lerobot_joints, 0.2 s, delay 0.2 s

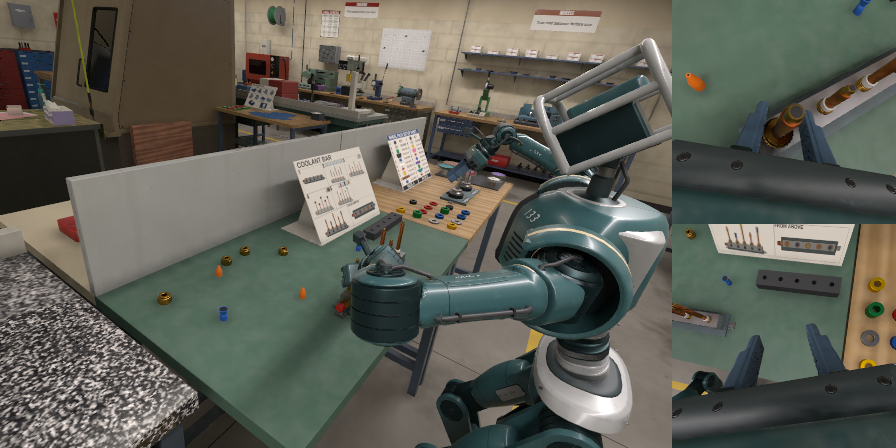R joints 83 100 -58 119 -78 73 2, 401 -404 265, 58 21 -79, 35 -94 1, 50. L joints 96 55 -115 126 -137 38 54, 462 120 64, 54 -44 -72, -64 -76 -2, 36. Torso joints 375. Base. Camera 116 833 586, 46 -78 -42, -83 -54 10
{"right_j1.pos": 83.1, "right_j2.pos": 99.7, "right_j3.pos": -57.7, "right_j4.pos": 119.5, "right_j5.pos": -77.8, "right_j6.pos": 73.3, "right_j7.pos": 2.0, "right_grip.pos": 46, "left_j1.pos": 96.1, "left_j2.pos": 55.4, "left_j3.pos": -115.4, "left_j4.pos": 126.2, "left_j5.pos": -136.7, "left_j6.pos": 38.3, "left_j7.pos": 53.8, "left_grip.pos": 33, "t1.pos": 374.7, "forward.pos": 0.0, "left.pos": 0.0, "turn_left.pos": 0.0}

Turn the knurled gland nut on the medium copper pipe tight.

{"right_j1.pos": 83.0, "right_j2.pos": 99.5, "right_j3.pos": -57.6, "right_j4.pos": 119.5, "right_j5.pos": -77.9, "right_j6.pos": 73.4, "right_j7.pos": 2.2, "right_grip.pos": 46, "left_j1.pos": 99.0, "left_j2.pos": 63.2, "left_j3.pos": -119.7, "left_j4.pos": 130.3, "left_j5.pos": -136.0, "left_j6.pos": 35.3, "left_j7.pos": 49.5, "left_grip.pos": 32, "t1.pos": 374.7, "forward.pos": 0.0, "left.pos": -0.2, "turn_left.pos": 0.0}
